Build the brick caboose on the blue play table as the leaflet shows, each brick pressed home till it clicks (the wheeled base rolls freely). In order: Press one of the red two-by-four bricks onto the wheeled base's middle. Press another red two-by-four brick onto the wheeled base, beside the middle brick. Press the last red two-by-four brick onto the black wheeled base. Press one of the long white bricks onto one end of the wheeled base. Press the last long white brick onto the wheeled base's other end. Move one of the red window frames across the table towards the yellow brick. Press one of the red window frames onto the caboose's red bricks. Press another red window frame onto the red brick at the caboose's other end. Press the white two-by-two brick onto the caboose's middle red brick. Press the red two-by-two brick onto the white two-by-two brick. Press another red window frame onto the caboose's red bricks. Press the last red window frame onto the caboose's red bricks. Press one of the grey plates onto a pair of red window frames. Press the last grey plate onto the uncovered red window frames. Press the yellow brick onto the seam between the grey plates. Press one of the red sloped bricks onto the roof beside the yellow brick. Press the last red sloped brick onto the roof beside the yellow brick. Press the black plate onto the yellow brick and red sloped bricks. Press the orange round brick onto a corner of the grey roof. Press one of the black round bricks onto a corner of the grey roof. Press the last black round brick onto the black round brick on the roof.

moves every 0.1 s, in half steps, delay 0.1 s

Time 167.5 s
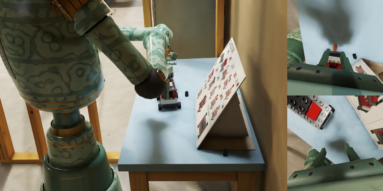C525 R502654562500600499581500441060e495607491 L512665623497595470600501493034e442601642

R493514485 L500508493
hold
L499500498
L499498498500500500500
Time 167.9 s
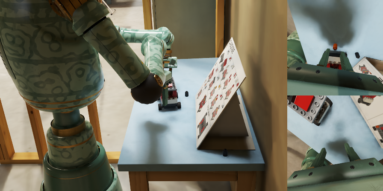C525 R501656560500600500581500441060e494607489 L512666622497595468599500490034e443601641

L499500498
L498506501
L497514499
L497522499
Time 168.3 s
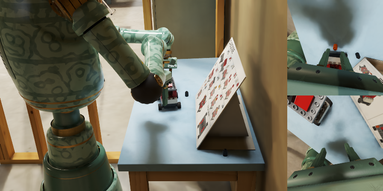C525 R501656560500600499581500441060e494607489 L512668622496595468599500489034e443601640

L497526499
L498520501
L500512500
L500506500
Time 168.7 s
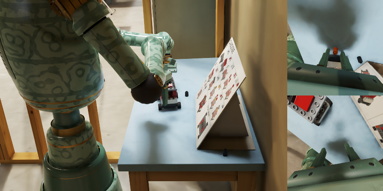C525 R501656560500600499581500441060e494607489 L511672622496595468599500490034e443601639

hold
hold
L500500500500500500466
hold
hold
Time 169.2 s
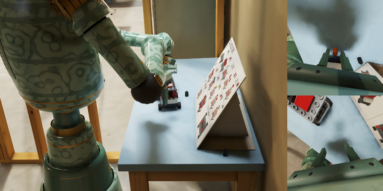C525 R501656560500600499581500441060e494607489 L512673622496595468599500489017e444601639

hold
hold
hold
L499482498
L499464498
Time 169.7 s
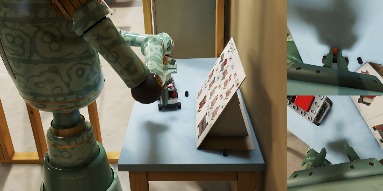C525 R501656560500600499581500441060e494607489 L512670622497595468599500489014e443601639

L498442501
L498424501
L498414497498498501500
L495414489498496501500
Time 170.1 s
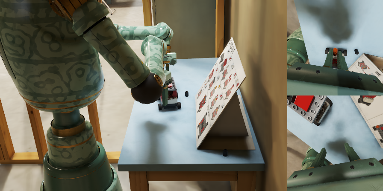C525 R501656560500600500581500441060e494607489 L511657622497595468600500490014e441600645

L484418470498488501500
L474426455498480501500
R499498498 L473454458498482501500
L481484470498488501500
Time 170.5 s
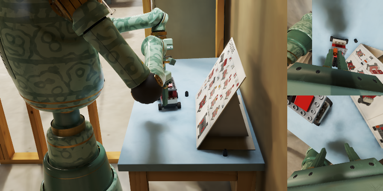C525 R501656560500600500581500441060e494607489 L507642614501595468600499501014e437598650

L490506485
L497518495
L503520501
L506514501
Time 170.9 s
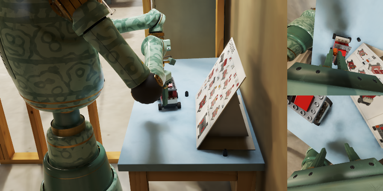C525 R501656560500600499581500441060e494607489 L506645613501595467600500504014e436600649

L504506500
hold
hold
hold
L498506501
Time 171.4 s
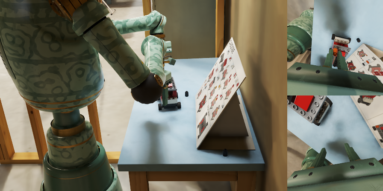C525 R501656560500600499581500441060e494607489 L507646613501595468600500504014e436600648

L498510501
L499508498
L501504497
L501504497
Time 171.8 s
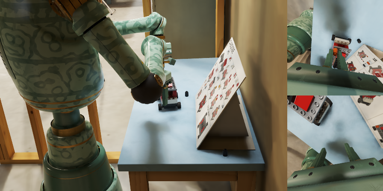C525 R501656560500600499581500441060e494607489 L507648612501595468600500504014e436600648

hold
L502502499
L503502501501500502500
hold
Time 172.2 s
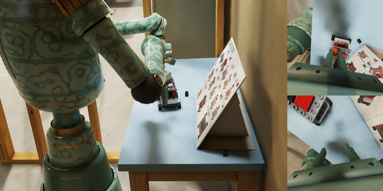C525 R501656560500600500581500441060e494607489 L507648612501595468600501504014e436600647

L500502500500500500500
hold
hold
L498506501
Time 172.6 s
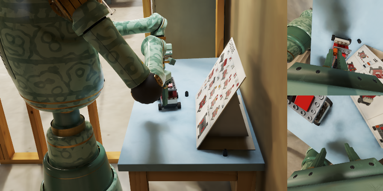C525 R501656560500600500581500441060e494607489 L507648612501595468600500504014e436600647

L497510499
L497508499
hold
L498502501
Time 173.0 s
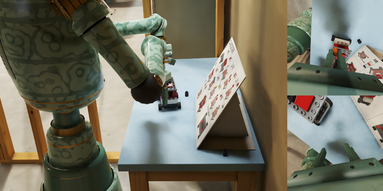C525 R501656560500600500581500441060e494607489 L507649612501595468600500504014e436601647

L498500501
hold
hold
hold
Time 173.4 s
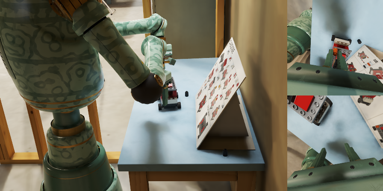C525 R501656560500600500581500441060e494607489 L507649612501595468600500504014e436601647

L497500499500500500520
hold
hold
hold
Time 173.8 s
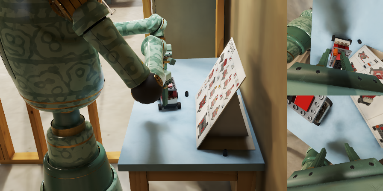C525 R501656560500600499581500441060e494607489 L507649612501595468600500504034e436601647

L500488500
L500470500e505494504
L504446500500504500500
L511424498503514501500
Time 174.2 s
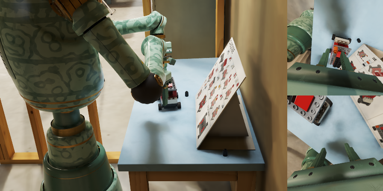C525 R501656560500600499581500441060e494607489 L507643612501595468600500503034e437599649

L523428499506530501525
L538450500509550499500
L549474499511562498500
L554490499512568497500
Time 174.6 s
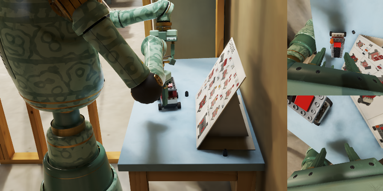C525 R501656560500600499581500441060e494607489 L515632613492596475595500470059e451590647

L554498499511568495500e566476444
L555500501510570494500e559478439
L556500502509568492500
L558500501510568489500
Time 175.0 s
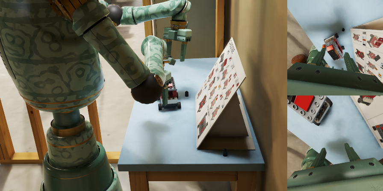C525 R501656560500600499581500441060e494607489 L526632613486598487569501427059e464584635

L549506499507558489500
L536514501505542492500
L522514501503524493500
L510508501501510494500
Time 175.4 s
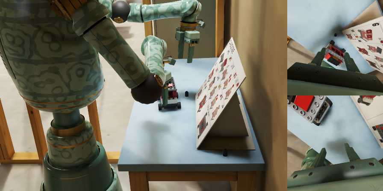C525 R501656560500600499581500441060e494607489 L535634613488599495542501409059e470580627

L502502499501502497500
L498500501
hold
L500500500
R500498500e500508500 L500498500e501508502
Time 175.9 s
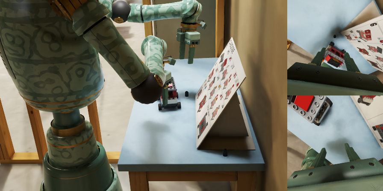C525 R501656560500600499581500441060e494607489 L535634613489599495541500409059e470580628

Re506514501 Le502516506
Re512520500 L500498500e502522511
R500498500e517522501 Le504526514
Re521526503 Le505530516
